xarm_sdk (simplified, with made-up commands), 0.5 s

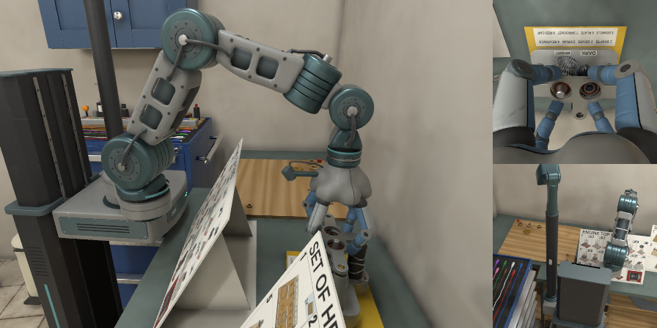R 567 -178 941, 0 0 -100, 71 70 0, 62, tips 0 -39 157, 39 0 157, 0 41 157, -41 0 157. Base. Camera 447 -700 1292, -10 93 -36, 99 11 0
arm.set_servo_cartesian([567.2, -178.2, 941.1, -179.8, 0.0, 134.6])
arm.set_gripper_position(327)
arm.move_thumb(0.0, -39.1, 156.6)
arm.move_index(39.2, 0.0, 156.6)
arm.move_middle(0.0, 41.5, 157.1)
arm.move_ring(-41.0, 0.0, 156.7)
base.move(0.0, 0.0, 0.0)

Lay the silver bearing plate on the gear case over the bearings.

arm.set_servo_cartesian([567.3, -178.2, 930.1, -179.9, 0.1, 134.7])
arm.set_gripper_position(248)
arm.move_thumb(0.0, -22.0, 151.4)
arm.move_index(13.1, 2.0, 146.5)
arm.move_middle(-3.0, 10.5, 144.1)
arm.move_ring(-10.1, 2.0, 143.7)
